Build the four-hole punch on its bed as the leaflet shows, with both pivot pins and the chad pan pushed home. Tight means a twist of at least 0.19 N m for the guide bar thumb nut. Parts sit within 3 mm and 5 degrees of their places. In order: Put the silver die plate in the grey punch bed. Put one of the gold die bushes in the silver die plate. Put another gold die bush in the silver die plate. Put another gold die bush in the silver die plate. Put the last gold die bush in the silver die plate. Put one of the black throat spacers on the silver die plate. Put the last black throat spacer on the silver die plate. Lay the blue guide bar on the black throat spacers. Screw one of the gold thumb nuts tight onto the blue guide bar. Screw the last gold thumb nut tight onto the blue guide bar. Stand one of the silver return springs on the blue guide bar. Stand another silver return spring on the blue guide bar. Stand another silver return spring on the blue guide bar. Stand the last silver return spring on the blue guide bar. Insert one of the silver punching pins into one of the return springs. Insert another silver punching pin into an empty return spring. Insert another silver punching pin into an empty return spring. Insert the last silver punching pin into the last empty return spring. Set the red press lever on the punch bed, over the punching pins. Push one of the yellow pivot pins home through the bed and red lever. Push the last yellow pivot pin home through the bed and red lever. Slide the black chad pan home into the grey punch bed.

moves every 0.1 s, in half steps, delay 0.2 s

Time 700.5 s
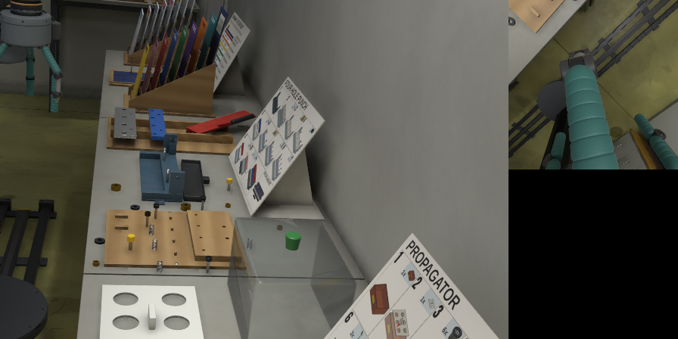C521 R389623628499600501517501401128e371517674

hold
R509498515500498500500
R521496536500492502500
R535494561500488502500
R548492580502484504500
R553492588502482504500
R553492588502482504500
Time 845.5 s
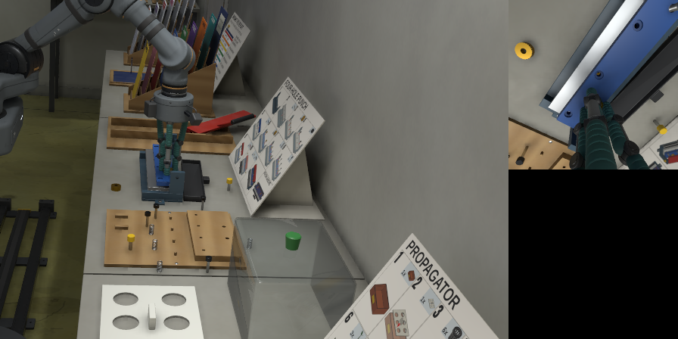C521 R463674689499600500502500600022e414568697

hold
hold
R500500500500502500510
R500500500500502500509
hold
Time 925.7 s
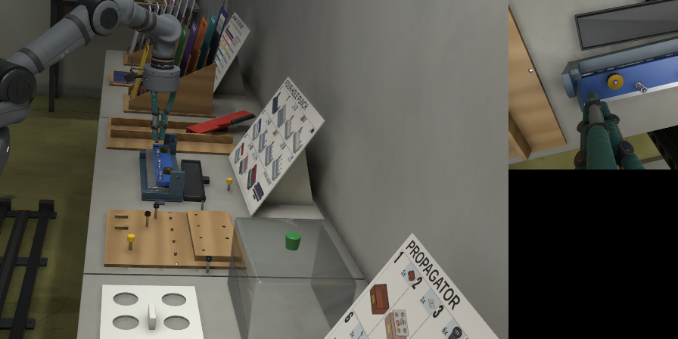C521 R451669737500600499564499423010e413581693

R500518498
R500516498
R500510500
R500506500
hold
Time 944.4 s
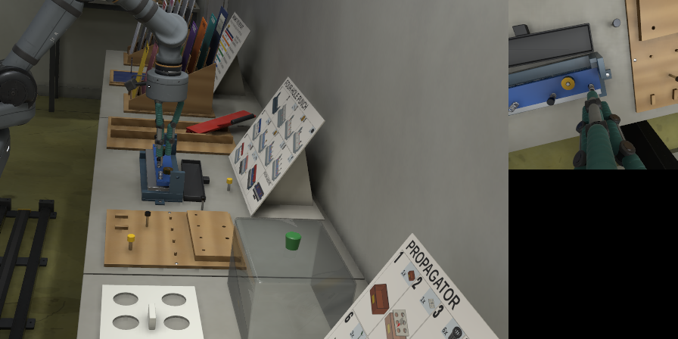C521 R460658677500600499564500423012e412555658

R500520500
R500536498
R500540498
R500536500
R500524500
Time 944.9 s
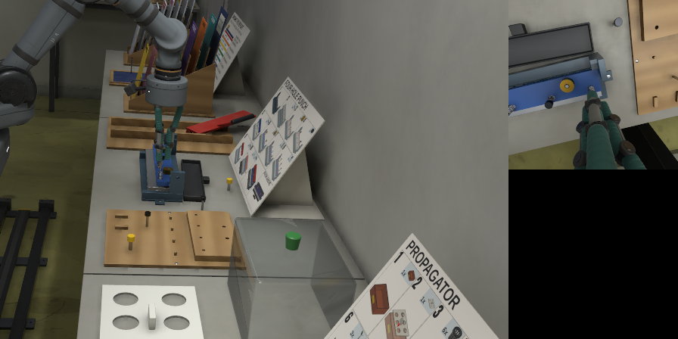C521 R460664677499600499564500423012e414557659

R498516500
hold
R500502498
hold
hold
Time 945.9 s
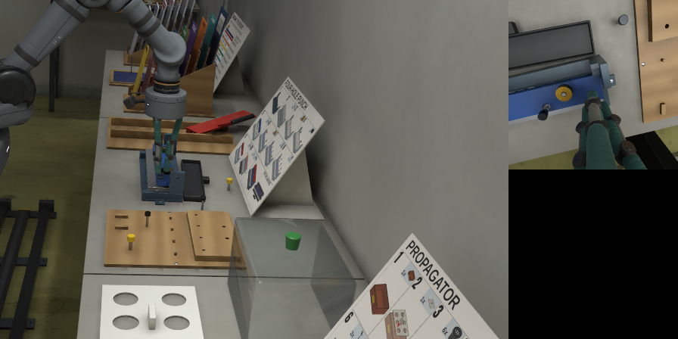C521 R460669677500600499564499423020e416559660

hold
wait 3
R498476494
R499454482500500500505
R500462450
R498484418
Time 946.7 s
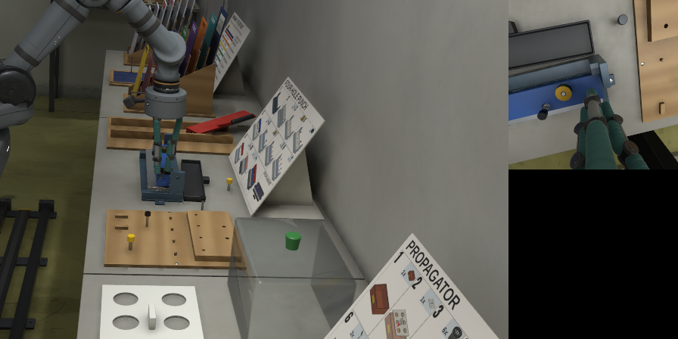C521 R460666676500600499564499423021e414557658

R498504402500500502500
R498514400
R498518402e509498457
R498518402e509500457
R496518401e514500453
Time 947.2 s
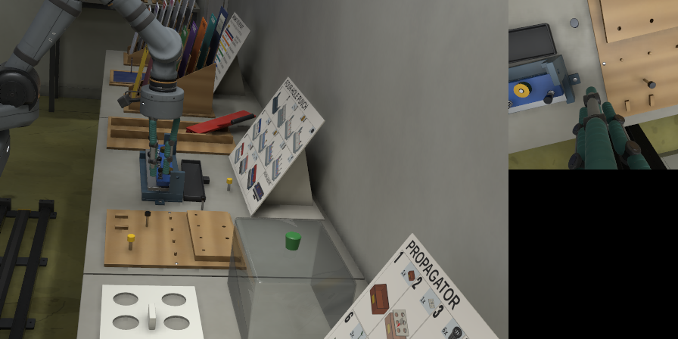C521 R459664653500600500564500423026e414553645

R498518404e516500453
R500520426
R500522454
R500514478
hold
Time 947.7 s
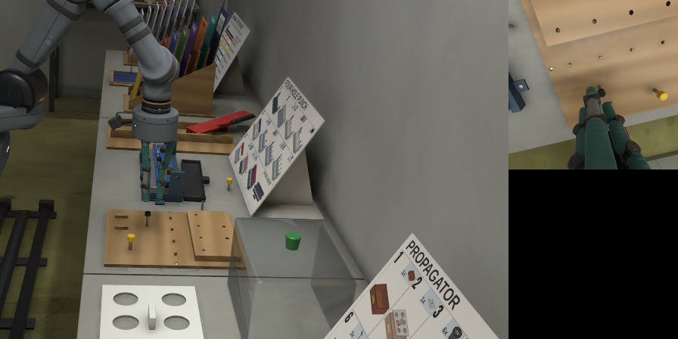C521 R459669630499600500564501423026e418554634

hold
R500500502
hold
hold
R498516500
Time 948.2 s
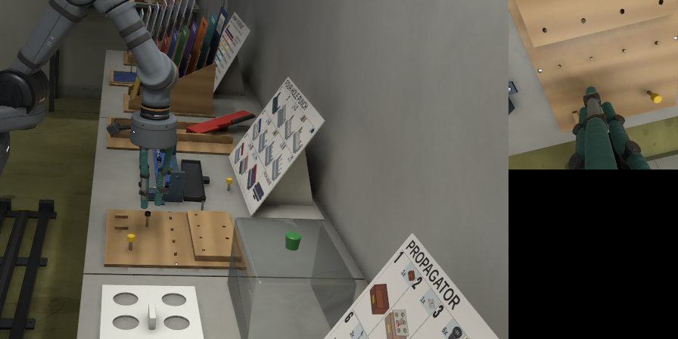C521 R459671628499600500564500423026e418554634

R498532500
R500534500
R500526500
R500514500
hold
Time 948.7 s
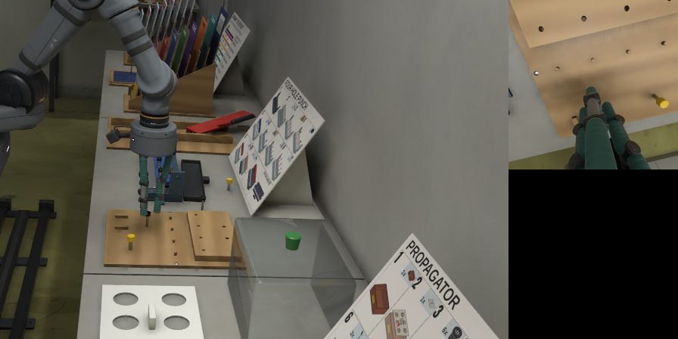C521 R459676628499600500564500423026e422556634

hold
R500498500500500500483
hold
R500500500
hold
hold
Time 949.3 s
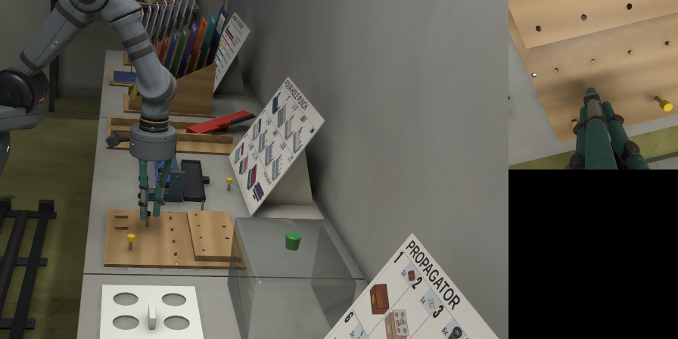C521 R459678628499600500564500423017e423557634

hold
hold
R500500500500500500490
hold
hold
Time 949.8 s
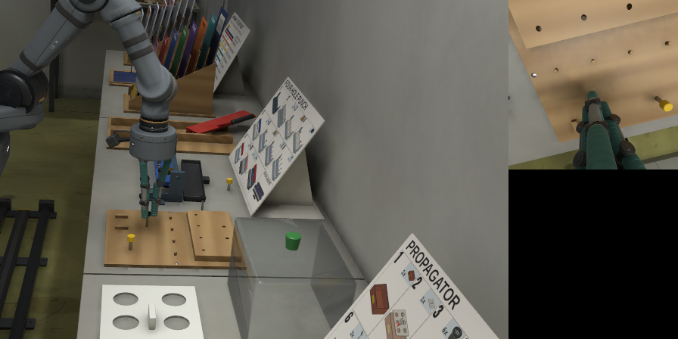C521 R459678628499600500564500423013e423557634

hold
hold
R499476510
R498454526
R496452556
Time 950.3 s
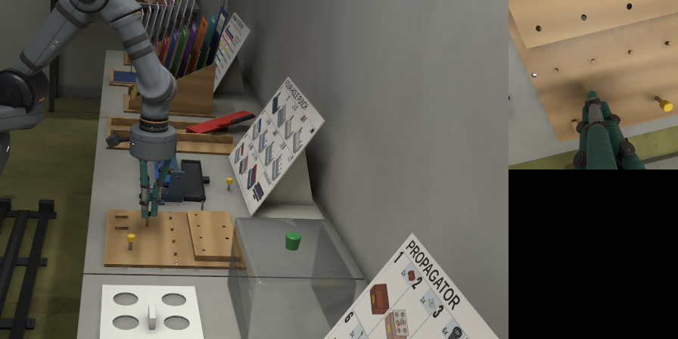C521 R459678628499600500564500423012e423557634

R493464586
R494470602
R494470602
R494470600
R494472600
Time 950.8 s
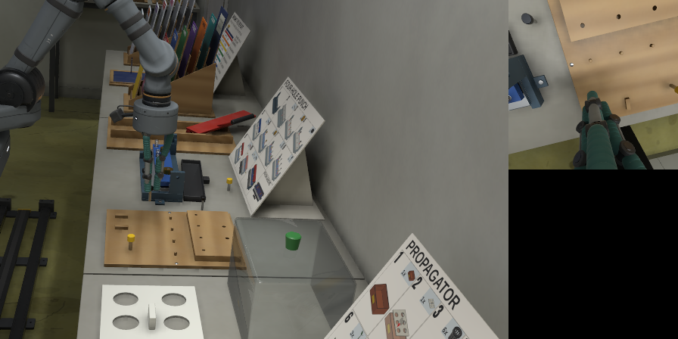C521 R458666648499600499564499423012e412553646

R494472602
R494472602
R494472600
R494472600
R494472600
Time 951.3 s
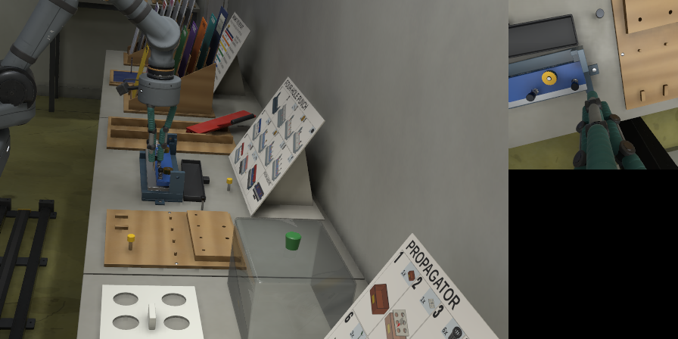C521 R456658676499600498564499423012e408554659

R494472602
R494472602
R494476600
R495498590504498500500
R496524574
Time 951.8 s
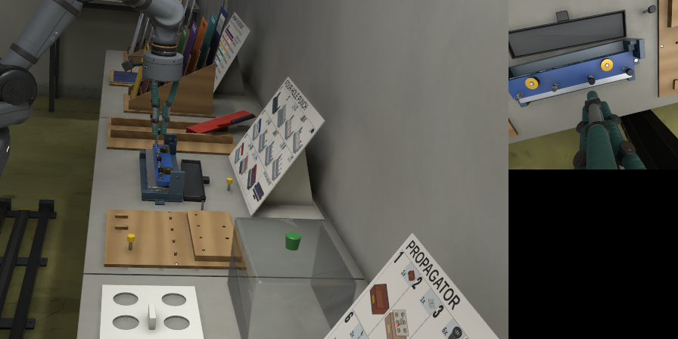C521 R454651700500600498563499423012e409558669

R498542546e505532537
R500546520
R502530502
hold
hold
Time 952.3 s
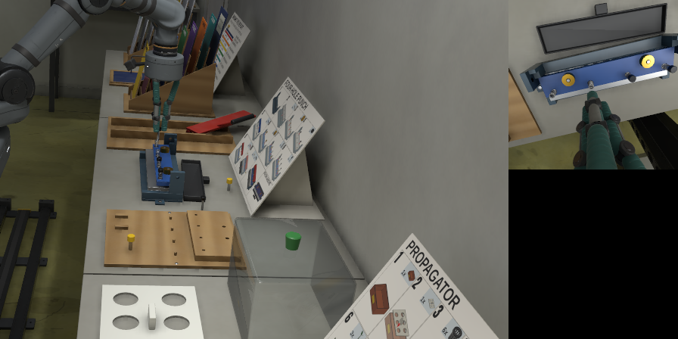C521 R453658717499600499564500423012e411566680

R500500500
hold
hold
R502520500498502500500
R502538500
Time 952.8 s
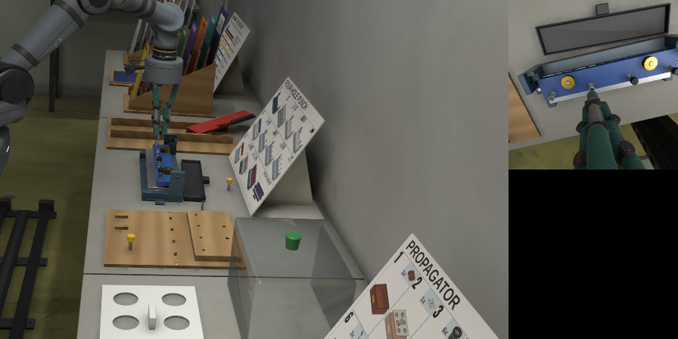C521 R453658717499600500564500423012e411566680

R502544500
R500536498
R498524500
R500514500
R500508500
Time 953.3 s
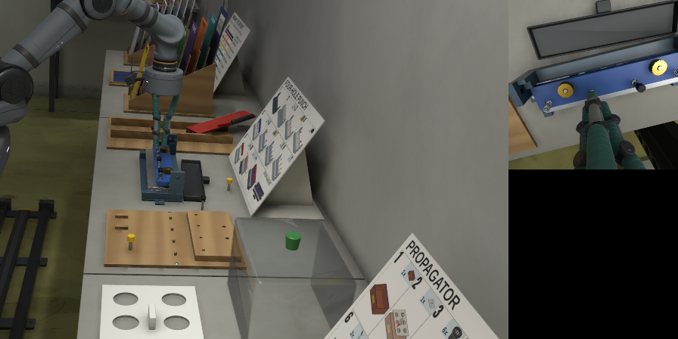C521 R454667716499600499563499423012e412570682

hold
hold
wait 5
R498502500
R498504500500500500510
R498504498500500500508
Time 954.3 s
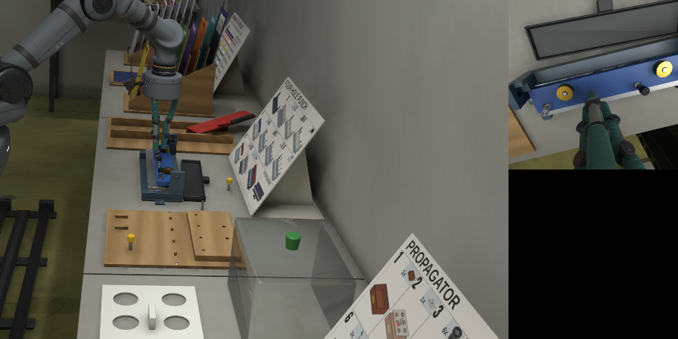C521 R454669717500600499563499423012e413570682

hold
R500500500
hold
hold
hold
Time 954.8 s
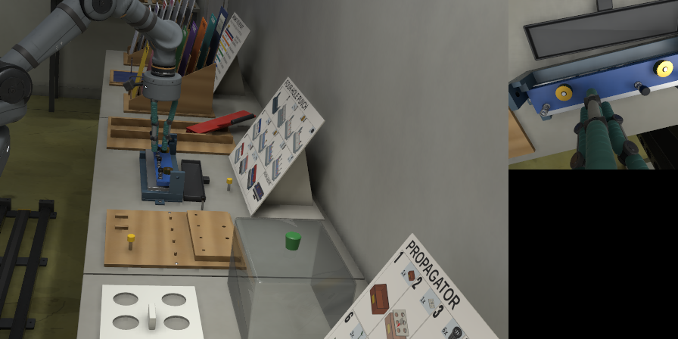C521 R453669716500600499563499423021e412570682

hold
R504476496
R509456487500500500505
R525458462
R541474435
R552490422
R555502418
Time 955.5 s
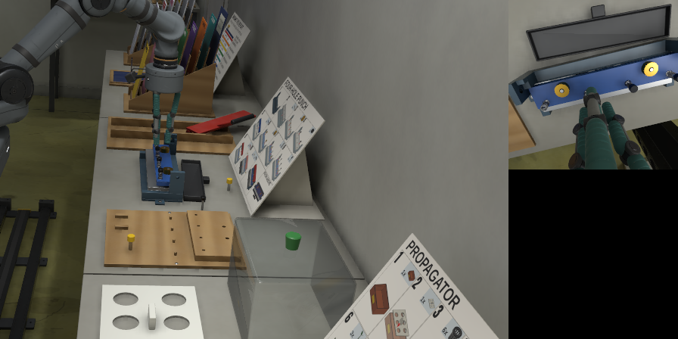C521 R457662711500600499564499423026e414566676

R555506418
R555508418
R555508418
R553508418
R555506418
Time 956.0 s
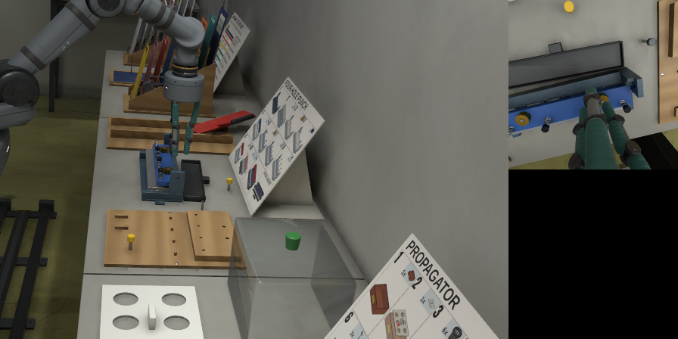C521 R472663688499600499563500423026e424565664

R554508420
R550518426
R541530435
R527538460
R511540483
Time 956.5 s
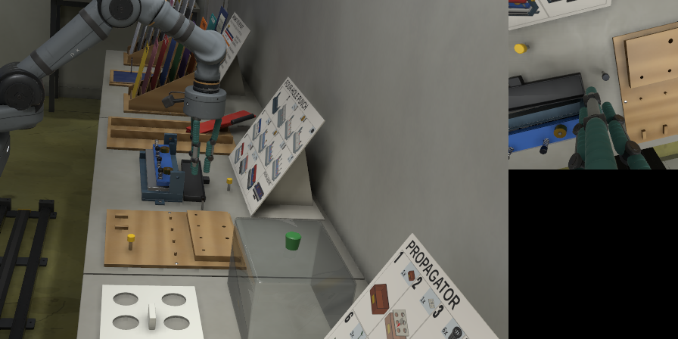C521 R486666667499600499564500423026e435569652

R502526496
R500508500
hold
R500500500
hold
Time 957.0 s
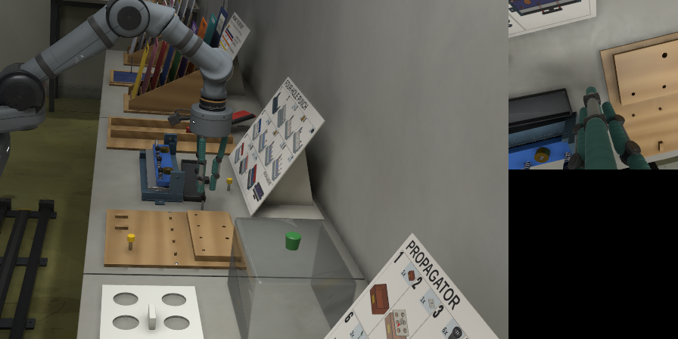C521 R489673663499600499563500423026e438571651

hold
hold
hold
R502500502
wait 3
R498518498
R498534498e504518506
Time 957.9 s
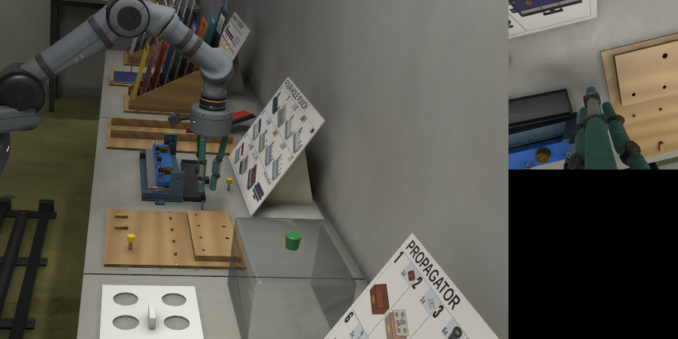C521 R489673664499600499563500423026e438571652

R500534500
R500524502
R500512500
hold
R500500500
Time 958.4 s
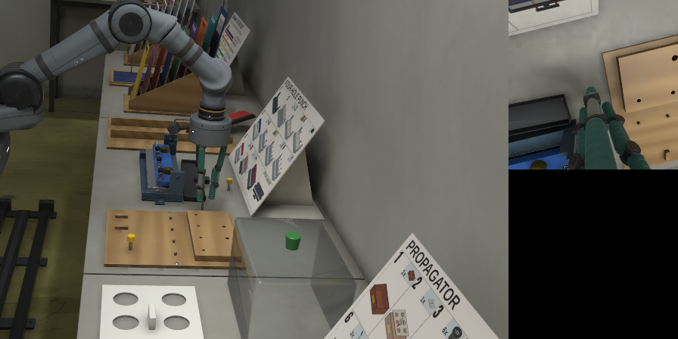C521 R488680663499600499564500423026e439575653

R500500500500500500483
hold
R500500500
hold
hold
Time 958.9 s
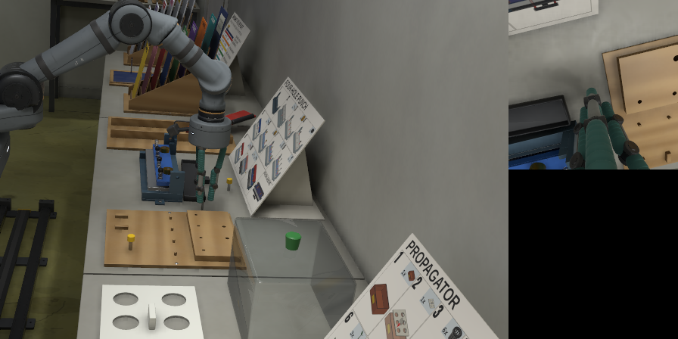C521 R489680663499600499563500423015e439575653

hold
hold
R500500500500500500490
hold
hold
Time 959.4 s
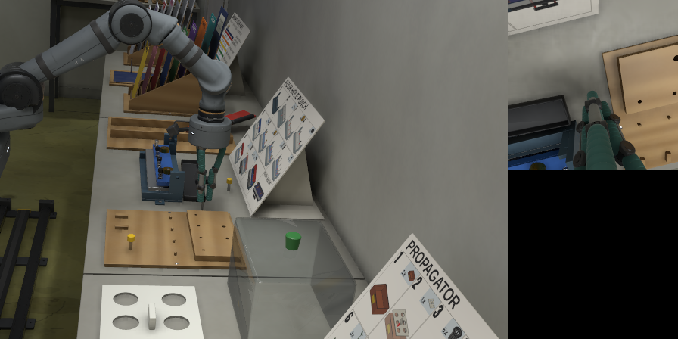C521 R489680663499600499563500423013e439575653

hold
hold
R500474502
R495446510
R481434533
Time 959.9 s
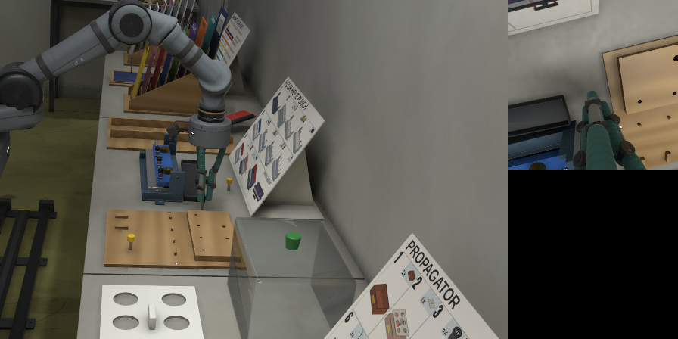C521 R489678663499600499563500423012e439574653

R468440556
R460458579
R455476589
R451486592
R451488592
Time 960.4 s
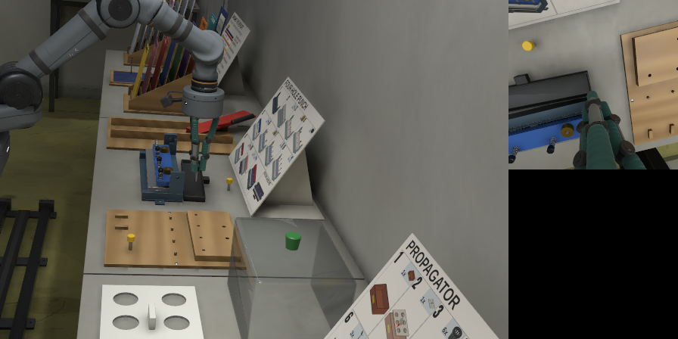C521 R480664680500600499563499423012e429567660

R453486593
R453486591
R453488591502498500500
R451488592
R451488592
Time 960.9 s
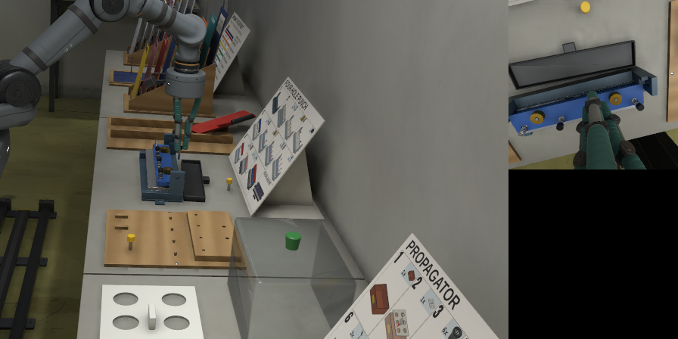C521 R467661705500600499564499423012e420568674

R451486592
R453486591
R455490589
R464500569
R476508546
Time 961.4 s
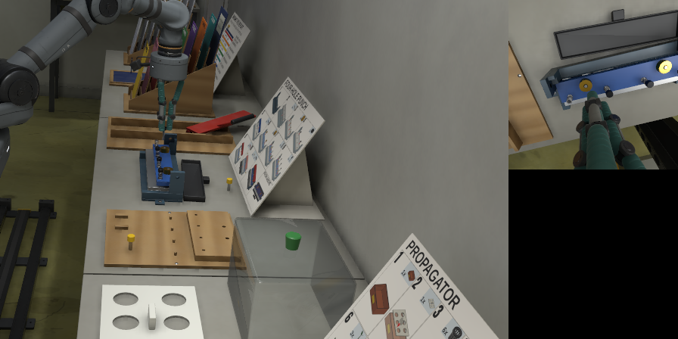C521 R453657730500600499564499423012e414574688

R488506523
hold
hold
hold
hold
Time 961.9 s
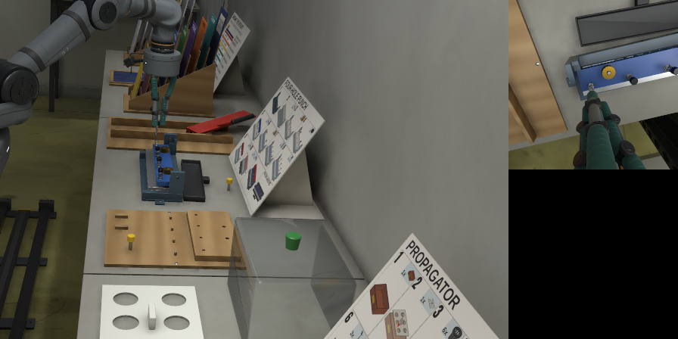C521 R450658736500600499564499423012e413577691

hold
R502520500
R502538500500502500500
R502544500
R502536502e495512510
R500526500
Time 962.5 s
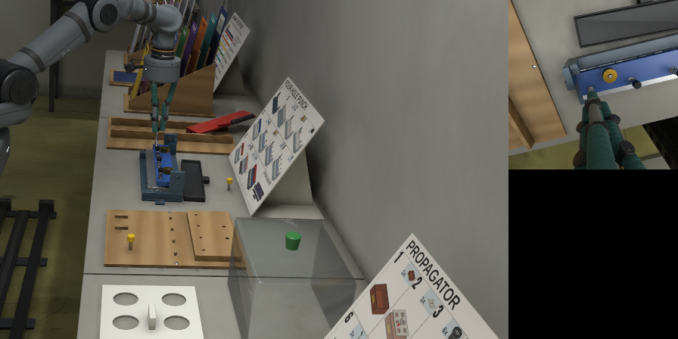C521 R450665736500600499563500423012e413579692

R500514500
R500508500
hold
hold
R502504500
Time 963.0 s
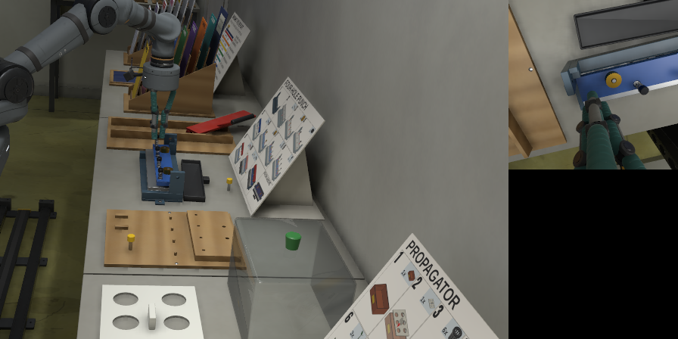C521 R450668736500600500563500423012e412580693

R502502500
R504502500
hold
hold
R498500498
R498502498
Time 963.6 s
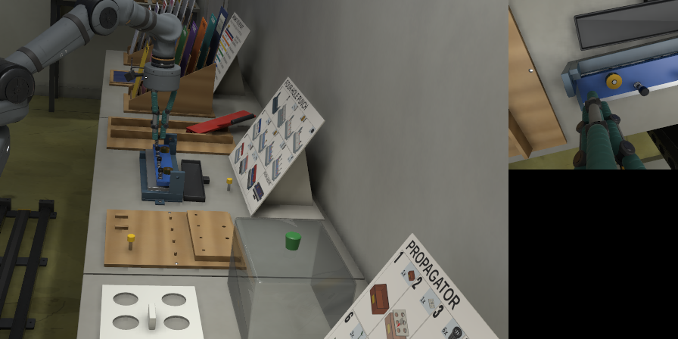C521 R451668736500600499563500423012e413580693

hold
R498502500
hold
hold
R500504498
R500506498500500500510
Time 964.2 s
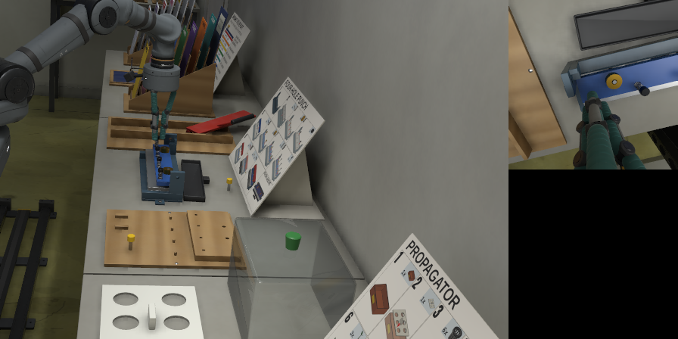C521 R451669736500600499563499423012e412580693

R500504498500500500508
hold
R500500500
hold
hold
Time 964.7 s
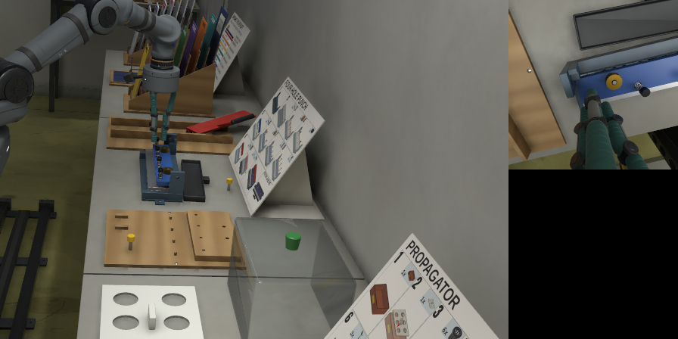C521 R450670736500600500563500423021e412580693

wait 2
R500474500
R502450496500498500540
R510444471500488500540
R519454441500478500540
R531470418502472500540
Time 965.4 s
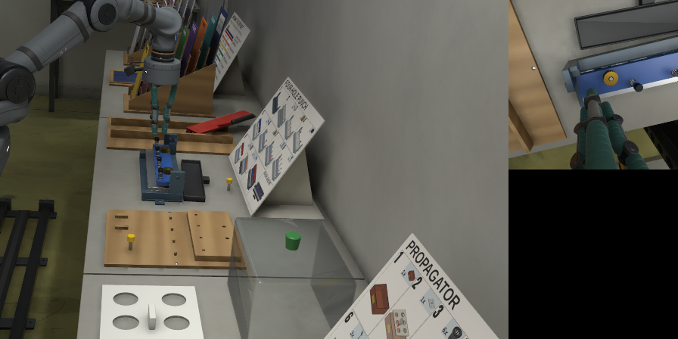C521 R451663735500600500565500424023e412578692

R533486410502468500540
R533496406500466500540
R531496408500464500540
R533494406502464500500
R533494406502466500500
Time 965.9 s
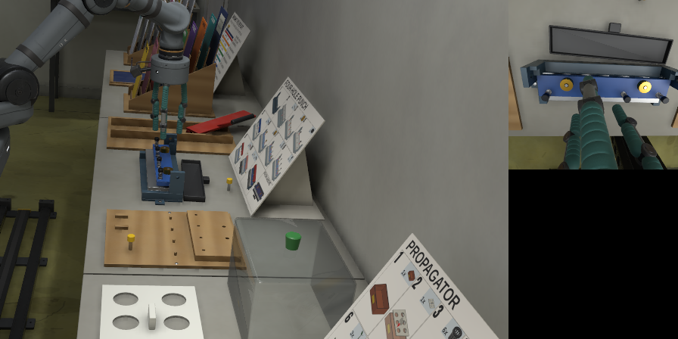C521 R460657710501600502586500449069e415564674

R533496406500466500500
R533496406500466500500
R533496406502466500500
R531494406502466500500e516492447
R533494406500464498500
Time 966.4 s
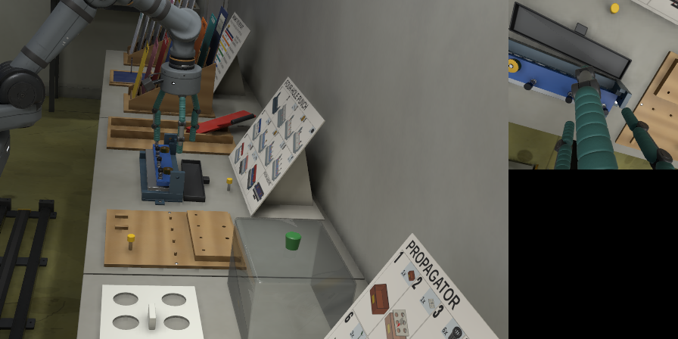C521 R469655684500600505598501480091e420558657

R531494408500464498500
R533496406500466500500
R535496406502466500500
R533496408502466500500
R531494412500466498500
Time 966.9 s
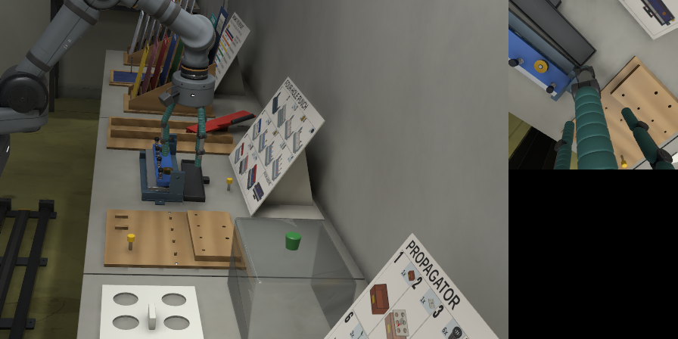C521 R478654661499600507600501510091e424556645

R526496428500472498500
R518498447500480500500
R510498473500490500500
hold
R500500500
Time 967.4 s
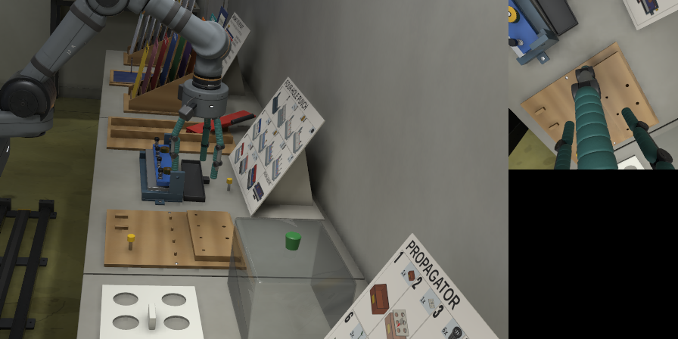C521 R484653642497600508594500535091e431557632

hold
hold
hold
B500502500
B500506500
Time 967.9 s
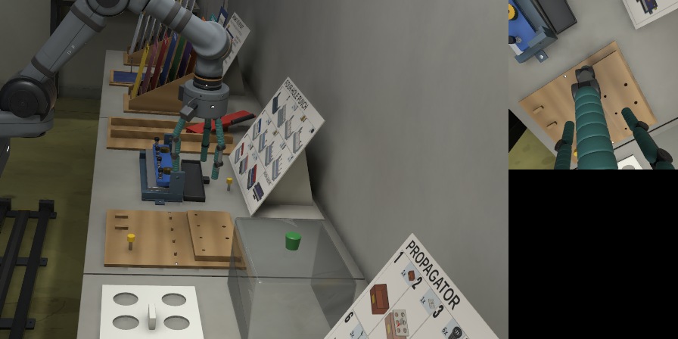C521 R485653642497600508594500535091e431557631

B500513500
B500520500
B500526500
B500532500
B500537500
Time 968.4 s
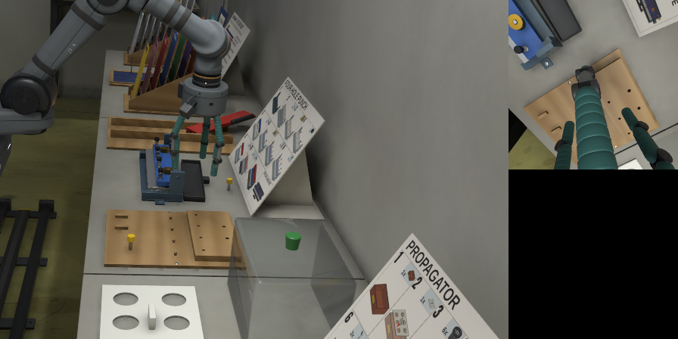C521 R484653648497600508594500535091e430557636

B500543500
B500548500
B500553500
B500557500
B500561500
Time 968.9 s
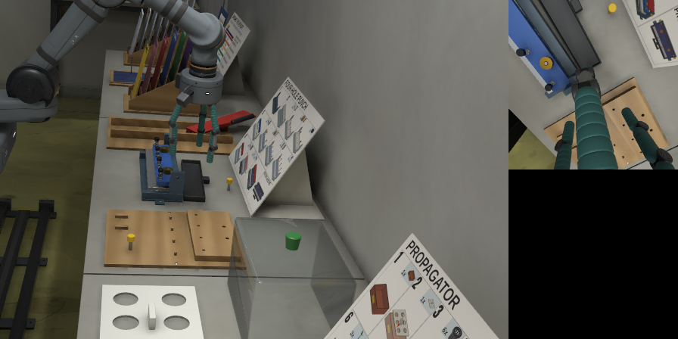C521 R480653671497600508594500535091e427557657

B500565501
B500567501
B500569500
B500571500
B500572500
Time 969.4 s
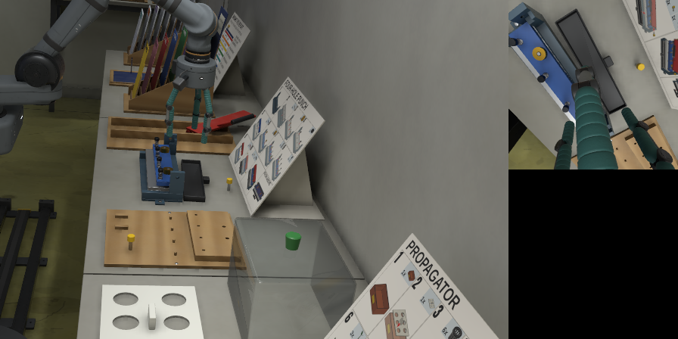C521 R473653709497600508594500535091e420557699

B500572500
B500573500
B500571500
B500569500
B500568500
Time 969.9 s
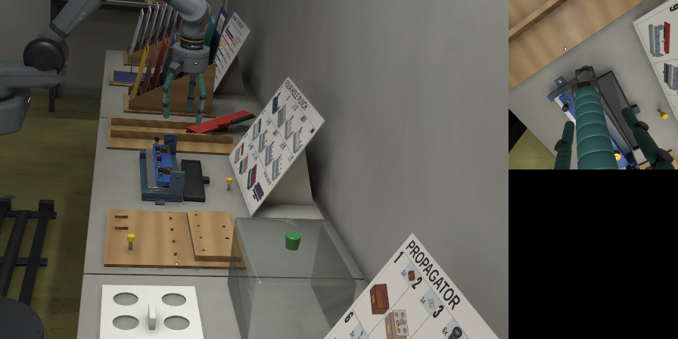C521 R466653749497600508594500535091e413557738

B500565500
B500562501
B500559501
B500555500
B500549500
